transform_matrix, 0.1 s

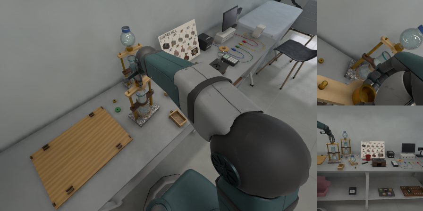R 195 632 317, 1 1 -100, 22 98 1, 30, tips 16 23 124, 21 67 125, 4 67 125. Base. Head 50 57. Camera -15 227 788, 35 42 -84, 77 -64 0
matrix: -0.976 0.218 0.011 0.195 0.218 0.976 0.008 0.632 -0.009 0.010 -1.000 0.317; gripper: 0.030; thumb: 0.016 0.023 0.124; index: 0.021 0.067 0.125; middle: 0.004 0.067 0.125
base: 0.000 0.000 0.000
head: 0.873 0.996

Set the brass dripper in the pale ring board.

matrix: -0.976 0.218 0.011 0.194 0.218 0.976 0.008 0.632 -0.009 0.010 -1.000 0.317; gripper: 0.031; thumb: 0.016 0.021 0.124; index: 0.021 0.069 0.125; middle: 0.004 0.069 0.125
